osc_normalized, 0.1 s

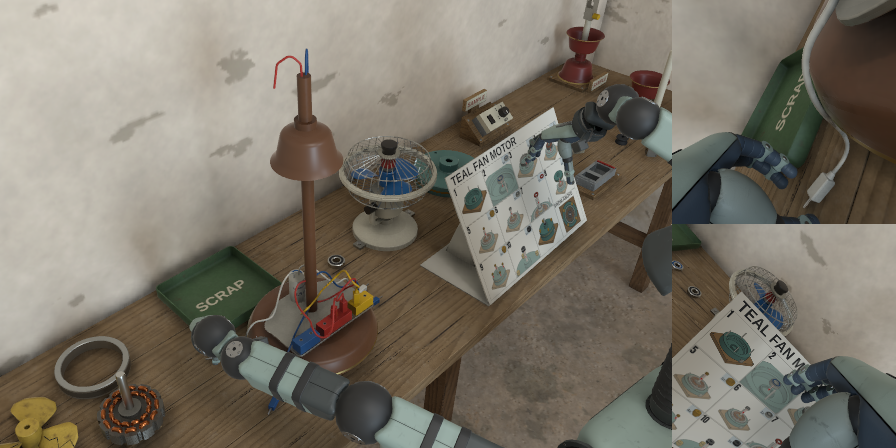R 500 -241 313, 0 0 -100, 100 0 0, 81, tips 13 -10 103, 18 89 104, 3 90 105, -11 90 102. L 715 422 37, 14 1 -99, -95 28 -13, 33, tips 13 -17 104, 20 -62 105, 6 -63 105, -8 -34 56. Camera -163 769 1060, 63 -47 -61, -60 -80 0

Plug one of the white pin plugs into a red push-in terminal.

[0.000, 0.000, 0.000, 0.000, 0.000, 0.000, -1.00, 0.000, 0.000, 0.000, 0.000, 0.000, 0.000, 0.000, 0.000, 0.000, 0.000, 0.000, 0.000, 0.006, -0.008, -0.008, 0.000, 0.000, 0.000, 0.24, 0.001, -0.015, 0.000, 0.000, 0.014, 0.000, 0.000, 0.016, 0.001, 0.000, 0.000, 0.000]
